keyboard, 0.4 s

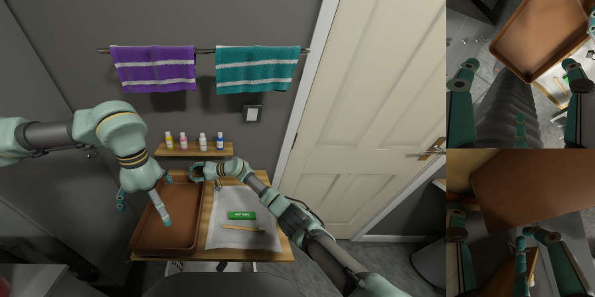R -150 513 519, -89 38 24, -45 -70 -56, 67, tips 0 -100 138, 10 6 146, -10 6 147. L -198 367 260, 1 100 0, 28 0 96, 142, tips 0 82 147, 71 -41 147, -71 -41 147. Base. Head 0 35. Camera 597, 0 58 82, 100 0 0

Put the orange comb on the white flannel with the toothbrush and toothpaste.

R> d26 r1 s1 z5 thumb 0 -2 -3
